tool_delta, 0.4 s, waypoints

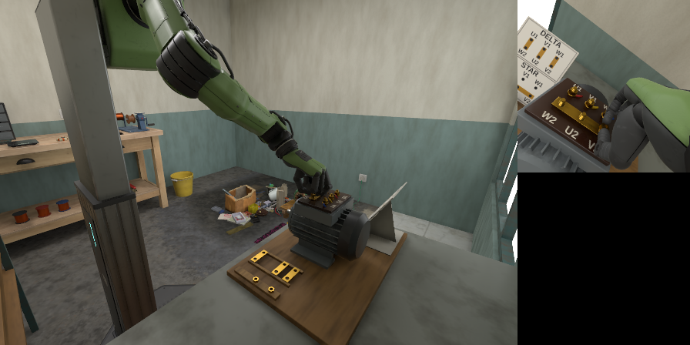R 149 277 601, 12 99 -6, 78 -13 -61, 2, tips 17 34 106, 18 58 108, 7 45 63, -10 43 56. Base. Camera 469, 0 32 95, 100 1 0

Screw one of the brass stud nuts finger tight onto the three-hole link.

R499499501490515580498t501504499i501494497m500500500r500499501 B500500500
